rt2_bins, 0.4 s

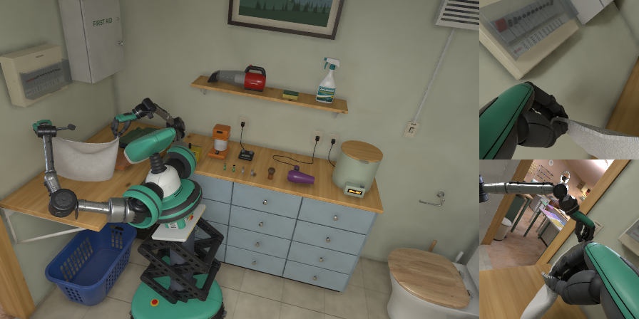R 364 -72 1206, 24 35 -90, 63 65 42, 0, tips 21 48 123, 25 58 127, 5 47 123, -12 47 122, -28 49 109. L 642 72 1206, 39 -33 -86, -67 54 -51, 0, tips 16 -46 123, 22 -58 126, 4 -53 124, -13 -50 122, -27 -52 110. Base. Camera -555 1167 2011, 18 -83 -52, -96 -28 10

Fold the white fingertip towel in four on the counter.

0 142 115 124 136 133 78 255 128 128 128 128 128 128 128 128 128 128 128 128 128 128 128 120 145 124 129 131 147 255 128 128 128 128 128 128 128 128 128 128 128 128 128 128 128 128 128 128
